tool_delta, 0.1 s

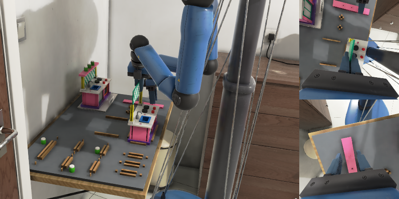R 71 727 1662, 15 98 -10, -21 -6 -98, 46. L -7 565 1419, 5 96 27, 98 0 -18, 7. Base. Camera 1536, 3 40 92, 100 -7 0

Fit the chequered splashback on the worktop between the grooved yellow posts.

R500500500 L500500500500500500493 B500500500
